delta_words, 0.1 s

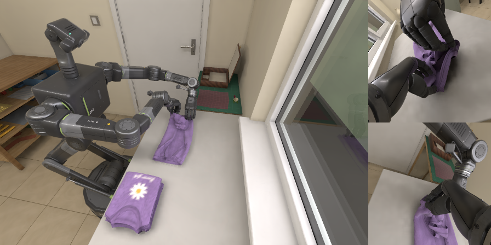R -72 675 873, 2 100 10, 57 -9 82, 0, tips 15 40 124, 22 51 126, 4 49 125, -13 47 121, -28 49 110. L 32 724 887, -1 100 -5, 17 5 98, 34, tips 15 -22 125, 21 -71 125, 4 -72 126, -13 -72 122, -28 -74 110. Base. Camera 749, 1 66 75, 100 -1 0

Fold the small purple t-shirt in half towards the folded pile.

R right 0t507542474i496473485m502488493r500500500l500501500 L down 2 open 1t499500500i500500500m500500499r500500500l500500500 B500500500
